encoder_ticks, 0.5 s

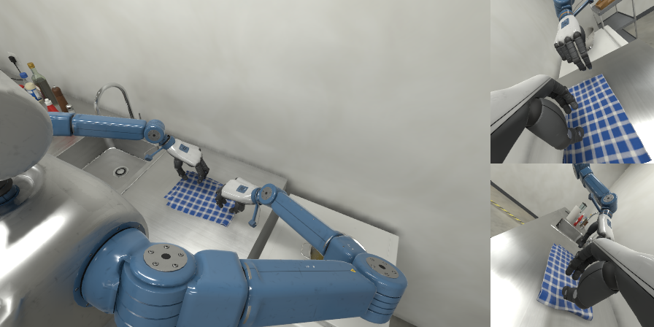R joints 57 54 -89 107 110 -27 -63, 583 -93 170, 8 30 -95, 7 95 30, 26, tips 22 44 176, 33 91 178, 9 91 177, -14 57 93, -30 56 84. L joints 58 51 -82 105 81 -41 -24, 640 125 183, 2 -5 -100, -31 95 -6, 45, tips 22 -33 176, 34 -100 178, 9 -100 178, -14 -57 94, -30 -56 84. Torso joints 641. Camera -10 -437 1149, 63 29 -72, 45 -89 3
2694,2660,1033,3264,3305,1736,1326,26,22,44,176,33,91,178,9,91,177,-14,57,93,-30,56,84,2704,2623,1117,3247,2971,1582,1773,45,22,-33,176,34,-100,178,9,-100,178,-14,-57,94,-30,-56,84,641

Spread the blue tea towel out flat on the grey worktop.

2781,2675,953,3301,3167,1736,1546,30,21,40,176,33,92,178,9,92,178,-14,57,94,-30,56,84,2661,2760,1114,3344,2873,1617,1906,45,22,-34,176,34,-99,178,8,-100,178,-14,-58,93,-30,-56,85,641
